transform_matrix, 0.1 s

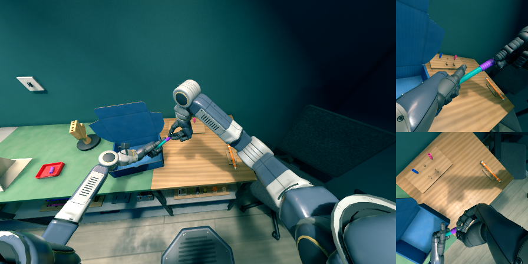R 499 73 1038, -1 74 -68, 14 -67 -73, 5, tips 15 37 124, 24 60 125, 6 53 124, -10 42 56, -22 42 51. L 479 121 919, -19 -85 -48, -98 18 7, 0, tips 63 -97 80, 23 -46 56, 5 -44 52, -12 -42 46, -28 -38 48. Base. Head -5 48. Camera 113 -5 1482, 66 -6 -74, -9 -100 0
right matrix: 0.990 0.143 -0.013 0.499 0.106 -0.669 0.735 0.073 0.096 -0.729 -0.678 1.038; gripper: 0.005; thumb: 0.015 0.037 0.124; index: 0.024 0.060 0.125; middle: 0.006 0.053 0.124; ring: -0.010 0.042 0.056; little: -0.022 0.042 0.051
left matrix: -0.025 -0.982 -0.188 0.479 -0.488 0.176 -0.855 0.121 0.872 0.071 -0.484 0.919; gripper: 0.000; thumb: 0.063 -0.097 0.080; index: 0.023 -0.046 0.056; middle: 0.005 -0.044 0.052; ring: -0.012 -0.042 0.046; little: -0.028 -0.038 0.048
base: 0.000 0.000 0.000
head: -0.088 0.837

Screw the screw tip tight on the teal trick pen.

right matrix: 0.990 0.142 -0.016 0.498 0.108 -0.670 0.735 0.073 0.094 -0.729 -0.678 1.038; gripper: 0.000; thumb: 0.018 0.049 0.120; index: 0.022 0.051 0.122; middle: 0.006 0.052 0.124; ring: -0.011 0.042 0.057
left matrix: -0.031 -0.982 -0.187 0.479 -0.489 0.178 -0.854 0.121 0.872 0.065 -0.486 0.919; thumb: 0.064 -0.096 0.080; index: 0.023 -0.047 0.055; middle: 0.005 -0.046 0.053; ring: -0.012 -0.043 0.045; little: -0.029 -0.039 0.047
head: -0.087 0.836
